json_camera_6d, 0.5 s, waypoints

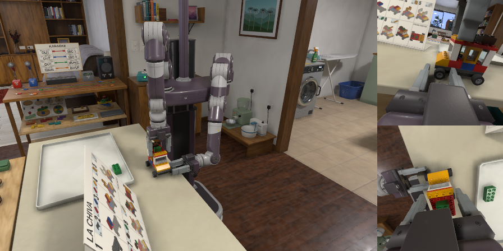R -133 115 1092, -1 91 41, -89 18 -41, 76. L -78 202 1122, -89 18 -43, -46 -36 81, 50. Base. Camera 662, 1 -91 -41
{"right": {"position": [-0.133, 0.115, 1.092], "rotation": [0.448, 0.366, -0.816, -0.894, 0.177, -0.411], "gripper": 0.076}, "left": {"position": [-0.078, 0.202, 1.122], "rotation": [0.012, -0.916, -0.401, -0.463, -0.360, 0.810], "gripper": 0.050}, "base": [0.000, 0.000, 0.000]}

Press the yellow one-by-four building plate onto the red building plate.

{"right": {"position": [-0.133, 0.086, 1.080], "rotation": [0.447, 0.365, -0.817, -0.895, 0.178, -0.410], "gripper": 0.076}, "left": {"position": [-0.054, 0.194, 1.132], "rotation": [0.006, -0.918, -0.397, -0.465, -0.354, 0.811], "gripper": 0.050}, "base": [0.000, 0.000, 0.000]}
